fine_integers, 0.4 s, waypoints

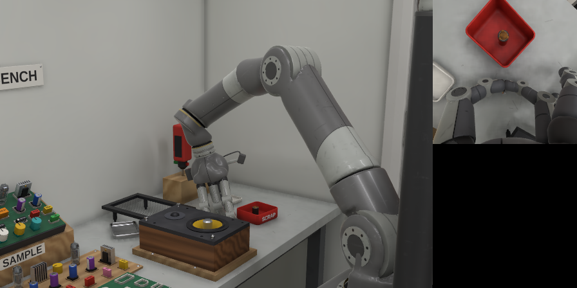R 608 -202 809, -28 -15 -95, -62 78 6, 0, tips 0 -12 158, 30 112 166, 0 7 160, -30 114 165. Base. Camera -342 869 1341, 66 -72 -23, -74 -68 1
60802,-20175,80911,9403,-26645,671,0,0,-1152,15772,3034,11194,16636,0,657,15996,-3034,11393,16517,0,0,0

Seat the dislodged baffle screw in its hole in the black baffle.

60774,-20158,80515,9393,-26650,772,52,0,-653,15475,3034,12204,15874,0,-333,15392,-3034,12462,15694,14,0,5
